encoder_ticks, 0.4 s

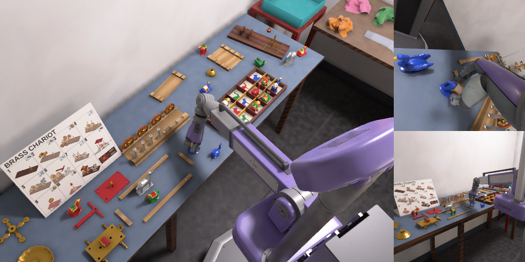R joints 2 78 127 31 -101 -143, 574 73 53, 11 13 -99, -74 67 0, 36, tips 15 22 122, 24 73 123, 6 73 123, -9 31 78, -18 32 70. Torso joints 682. Base. Camera -113 593 1405, 46 -35 -82, -55 -84 5
2068,2933,127,2395,896,421,36,15,22,122,24,73,123,6,73,123,-9,31,78,-18,32,70,682,0,0,2048

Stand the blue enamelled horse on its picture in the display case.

2067,2930,128,2394,899,417,26,15,26,122,24,66,123,6,70,123,-9,31,77,-18,33,71,682,0,0,2048
